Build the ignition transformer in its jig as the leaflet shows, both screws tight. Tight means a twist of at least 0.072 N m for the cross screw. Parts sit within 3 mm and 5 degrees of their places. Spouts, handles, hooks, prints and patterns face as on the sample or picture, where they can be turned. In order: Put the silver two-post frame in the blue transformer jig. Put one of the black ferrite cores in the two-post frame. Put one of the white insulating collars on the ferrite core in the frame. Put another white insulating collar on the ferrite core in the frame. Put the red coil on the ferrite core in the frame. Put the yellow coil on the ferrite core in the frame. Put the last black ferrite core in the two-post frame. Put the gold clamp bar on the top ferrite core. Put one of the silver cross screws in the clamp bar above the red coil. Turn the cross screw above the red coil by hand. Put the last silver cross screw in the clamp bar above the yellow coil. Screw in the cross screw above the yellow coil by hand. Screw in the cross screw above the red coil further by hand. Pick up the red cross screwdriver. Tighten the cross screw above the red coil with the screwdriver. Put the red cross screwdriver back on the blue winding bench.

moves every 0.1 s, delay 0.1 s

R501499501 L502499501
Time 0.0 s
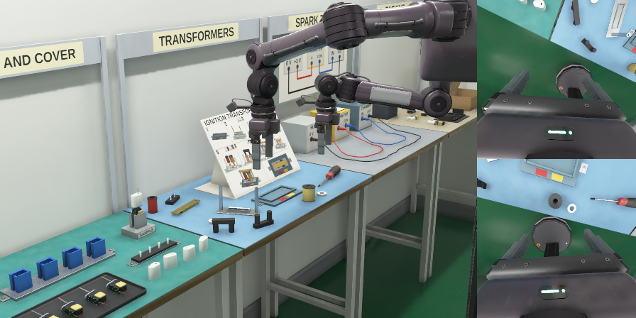C517 R569643758500600500532500595110e659603756 L514627670500600500532500595110e561529620

L505500501
R502500500 L509502502500499500500
R502500500 L517506505500497500500
L527510508500495500460
L537514511500493500460
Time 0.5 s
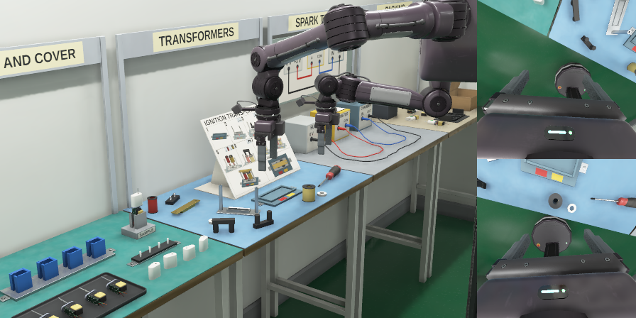C517 R569643758500600500532500595110e659603757 L520629672501600500530500596103e562530619

L544517514500492501460
L548519515500492500461
L548520514500492500500e500510502
L547520514500492500500
L548519514500492500500
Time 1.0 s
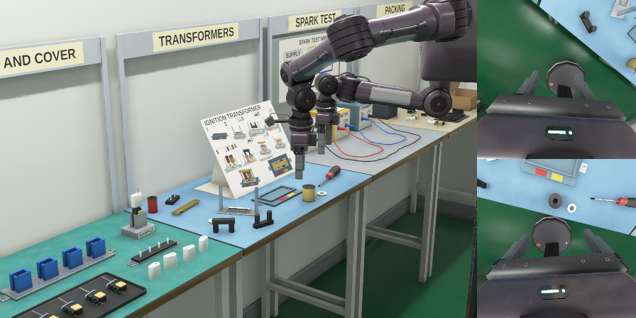C517 R570643758500600500532500595110e659603757 L544639679500600500515500599065e564536616

L548519514500492500500
L548520514500492500500
L543517513500493500500
L534513511500494500500e502522507
L528511510500495500500e514539497
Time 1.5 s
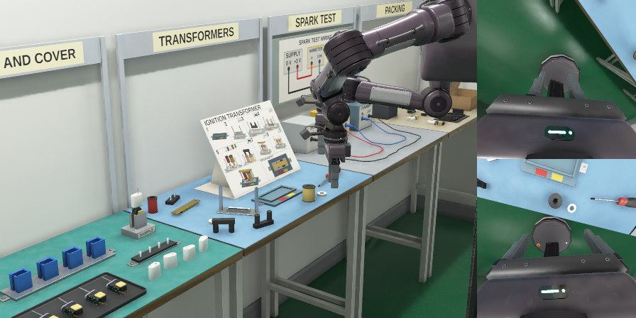C517 R569643758500600500532500595110e659603757 L568649686500600500500500600043e563545620

L527511508500496500500e526552492
L527511506500496500500e533554493
L527511507500495500500e538553497
L524510507500496500500e536544500
L518507505500497500500e527529501
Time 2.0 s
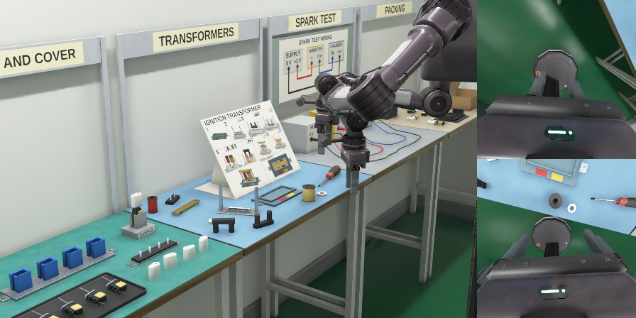C517 R570643758500600500532500595110e659603757 L582656690500600500491500600043e577570618

L511504503500498500500e515516501
Le506507501
hold
hold
hold
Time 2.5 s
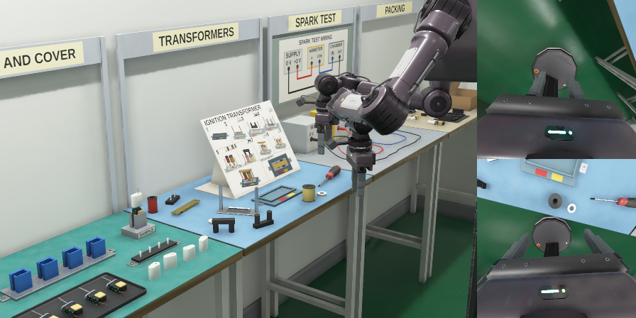C517 R569643758500600500532500595110e659603757 L585657691500600500489500599043e586579618

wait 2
L502498501
Le503503501
L502499501
L502500500
hold
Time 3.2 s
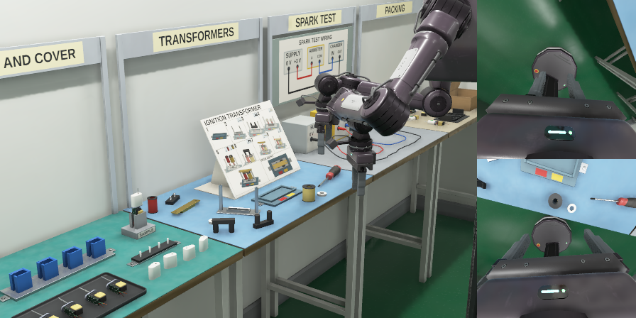C517 R569643758500600500532500595110e659603757 L586657691500600500489500599043e586580618

hold
R501500502
R501501507502499502500
R500503513504499504500
R500504519506498505500
R500505525507497506500
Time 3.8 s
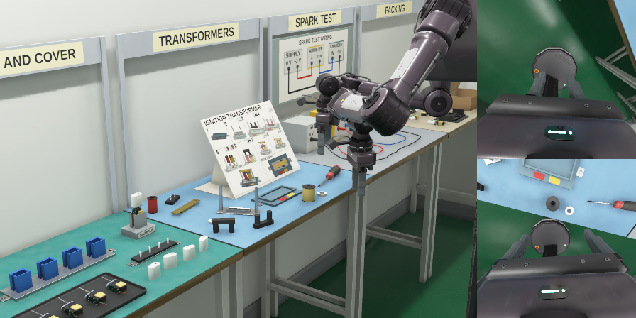C517 R569644761498600503532498595110e660603759 L586657691500600500489500599043e586580618

R500505530508496507500
R501504532509494508500
R502503533510492509500
R503503533510490510500e517493534
R504502531509489509500e516490536
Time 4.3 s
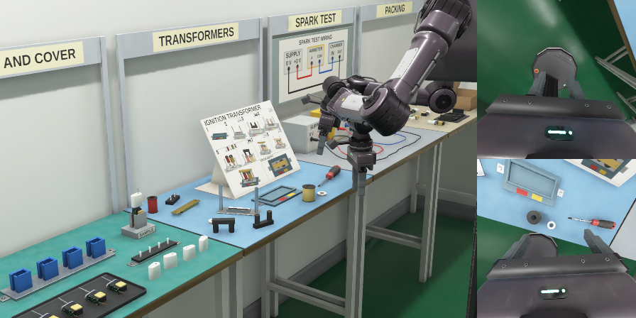C517 R569646777483597518523486596110e668602773 L586657691500600500489500599043e586580618

R507501528507487508500e518486538
R511501524505485506500e519481539
R516501519504484504500e519478539
R521502515502483501500e518475539
R527503511501482498500e516472537
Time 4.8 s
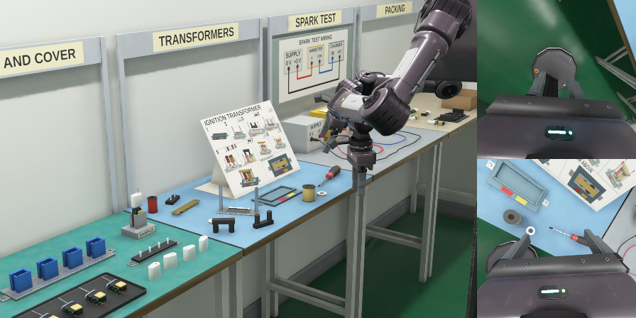C517 R574647791465591523500475597110e679593795 L586657691500600500489500599043e586580618

R532503509499483496500e514469535
R538504506498484493500e512467532
R541502505497486491500e509466529
R544502505497487489500e506466526
R546500506497489487500e504468522
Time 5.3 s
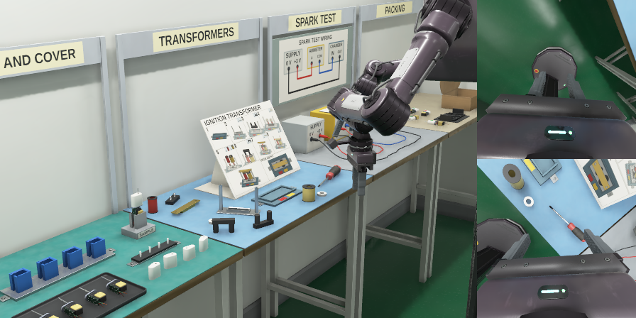C517 R592649796468594510468479592110e688575814 L586657691500600500489500599043e586580618

R546499506497491487500e502470518
R542497506497493487500e500473516
R539496506498495488500e499476513
R533494506499496490500e499480509
R527495505499497491500e498486506
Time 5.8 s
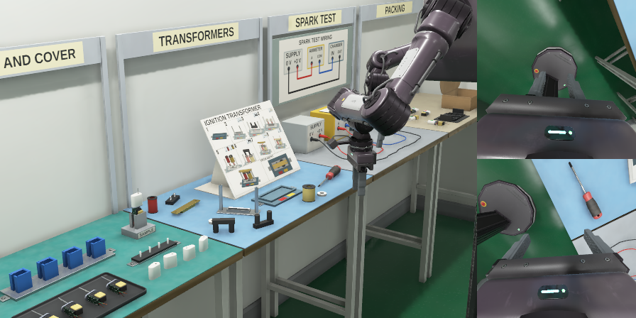C517 R616649800490599501450494586110e690557824 L586657691500600500489500599043e586580618

R519496503499498493500
R512497501
R505498500500500499500
hold
hold
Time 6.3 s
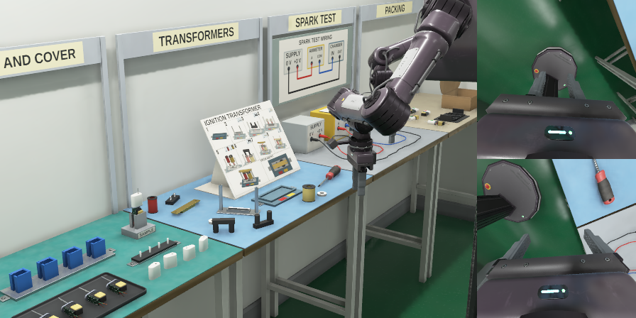C517 R625647802500600500447500585110e689551826 L586657691500600500489500599043e586580618

hold
hold
hold
R502499498
hold
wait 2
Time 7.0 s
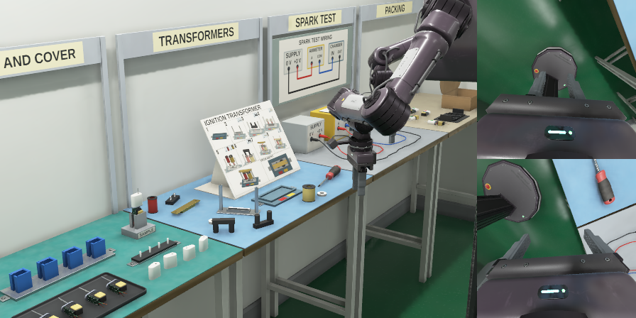C517 R625647801500600500447500585110e690551826 L586657691500600500489500599043e586580618

B501500499
R501499499 B506502497
B513504494
B520505490
B526507486
B533509483
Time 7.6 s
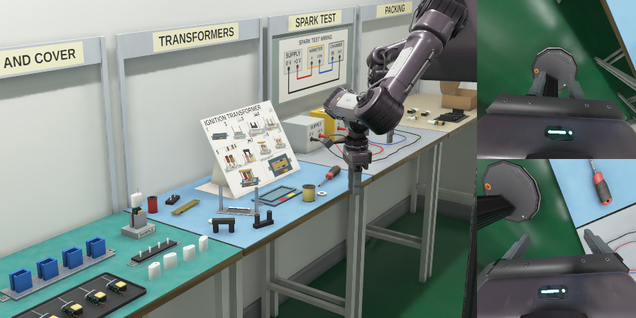C517 R622647802499600500449500586110e687551826 L581657693500600500491500600043e580580620

B538510480
B543511477
B546512475
R501499499 B549513474
B552513473
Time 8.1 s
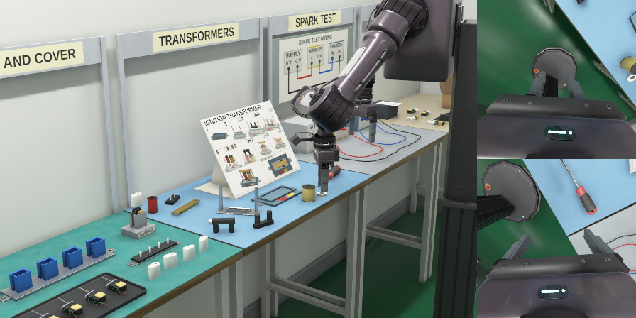C517 R607647807500600500456500590110e674551826 L558657701500600500499500600043e551580629

B554513472
B554514472
B553514472
B551513473
B549512474
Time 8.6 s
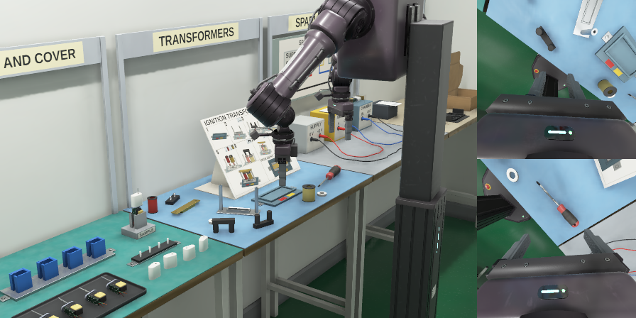C517 R589647816500600500466500594110e658551827 L528657716500600500510500600043e514580644

B546512476
B542511478
B538510480
B532509483
B526507487
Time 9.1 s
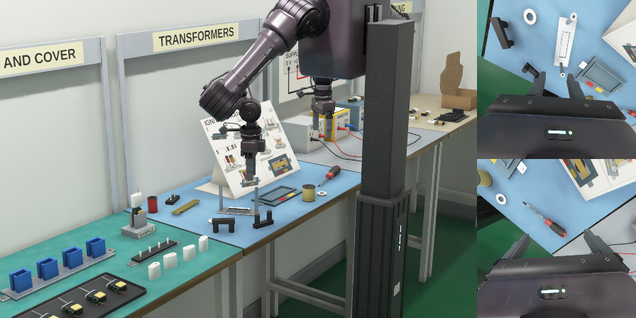C517 R574647825500600500474500597110e644551830 L505657731500600500519500598043e485580661

B519505490
B512504493
L502499499 B505502497
hold
hold
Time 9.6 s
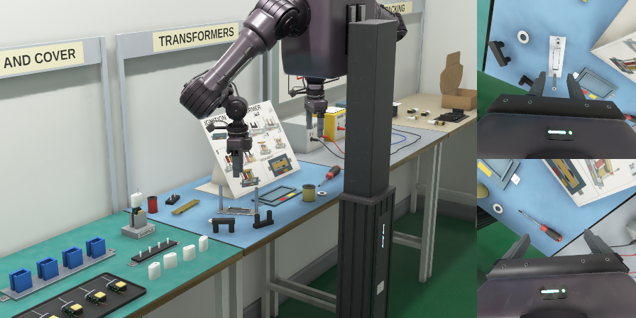C517 R569647828500600500477500597110e639550831 L497657737500600500522500598043e474580667

hold
hold
hold
hold
hold
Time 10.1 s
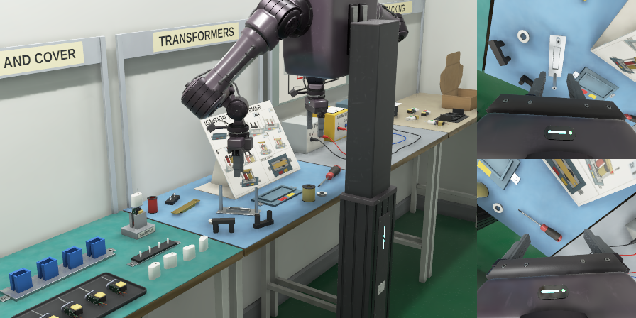C517 R569647829500600500477500597110e639551831 L497657737500600500522500598043e474580667

hold
R499501497499500505500 L501502498
R496504496498501511500 L500505498e497497500
R494506495497501515500 L499507498e494495501
R491507494496500518500 L499509498e496496500
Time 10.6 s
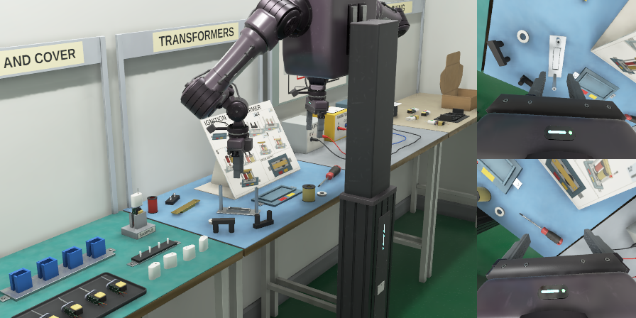C517 R568648828492600498478500598110e640544832 L497658737500600500522500598043e473579667

R489506493495499519460e481457517 L499510498e499499499
R491505494496500518460e487476509 L499509498
R493504496497500515460 L500507498
R498502497498500510500 L501504498
R500500498499500504460
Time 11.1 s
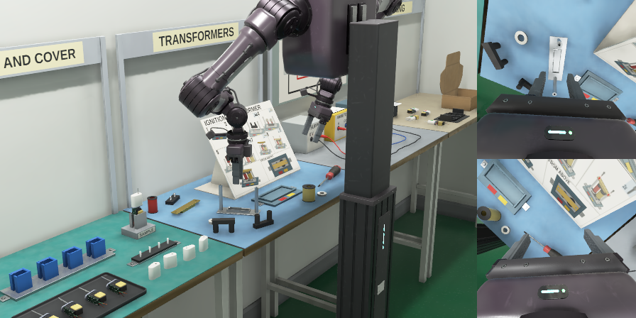C517 R564652825462592491478500597105e634526839 L496663736500600500522500598043e473578667

R501499499500500501460
R500499499500500500464
hold
hold
hold
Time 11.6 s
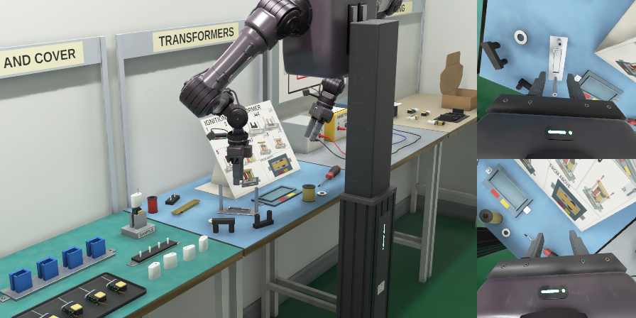C517 R563652825459591490478500597044e634526839 L497663736500600500522500598043e473578667

hold
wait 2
L499500498
L499501498
hold
hold
